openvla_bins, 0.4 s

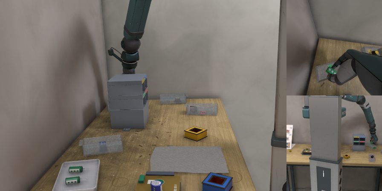R -103 1 1341, -47 88 -4, 50 31 81, 9, tips 15 30 124, 16 63 125, 7 44 64. Base. Camera 386, -6 -97 -24

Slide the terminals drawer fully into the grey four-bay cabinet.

136 125 130 150 80 111 23 128 128 128 128 128 128 128 128 128 128 128 128
